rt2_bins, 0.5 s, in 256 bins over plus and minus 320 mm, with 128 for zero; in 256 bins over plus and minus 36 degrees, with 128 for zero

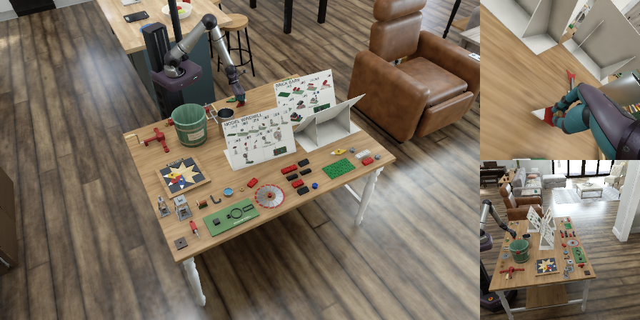R 421 269 49, 0 -1 -100, 96 -28 0, 6, tips 14 34 125, 25 53 127, 6 56 126, -10 41 64, -22 39 57. Base. Camera 1902 -1094 1556, -52 46 -72, 70 71 -5

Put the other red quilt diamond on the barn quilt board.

0 153 108 162 128 128 144 255 128 128 128 128 128 128 128 128 128 128 128 128 128 128 128 128 128 128
